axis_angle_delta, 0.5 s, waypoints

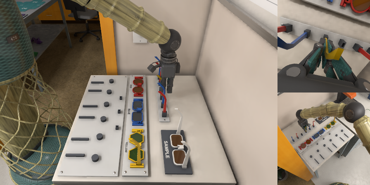R 881 113 63, 3 2 -100, -32 95 1, 4. Base. Camera 990 -554 592, -26 72 -64, 94 34 0

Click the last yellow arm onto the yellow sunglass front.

position: -0.6 -0.2 8.0; gripper: 0.0
base: 0.0 0.0 0.0
